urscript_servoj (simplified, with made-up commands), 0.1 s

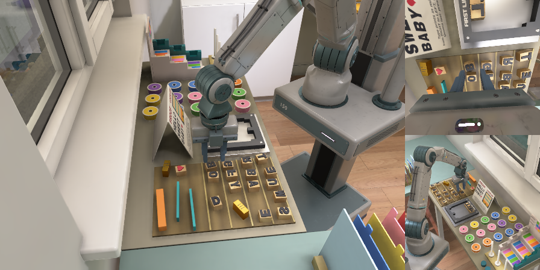R joints -23 33 -20 104 14 46 -67, 560 64 58, 0 -1 -100, -89 45 0, 35. Torso joints 453. Base. Camera 883 545 633, -39 -65 -65, -85 53 -2
servoj([-0.3963, 0.5723, -0.3501, 1.8074, 0.2509, 0.8075, -1.1767])
rq_move(174)
set_torso([0.453])
set_base([0.000, 0.000, 0.0000])

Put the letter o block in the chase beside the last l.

servoj([-0.4183, 0.6149, -0.3412, 1.7389, 0.2555, 0.8326, -1.1289])
set_base([0.000, 0.000, -0.0001])
